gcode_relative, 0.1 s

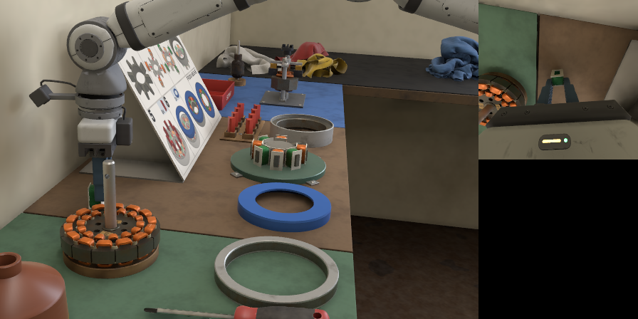R 794 -42 31, 0 0 -100, 9 -100 0, 22. Camera 581 747 382, 1 -94 -34, -100 -2 5

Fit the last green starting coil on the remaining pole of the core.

G91 G1 X0.1 Y-0.1 Z3.5 A0.0 B0.0 C0.0 S13.1
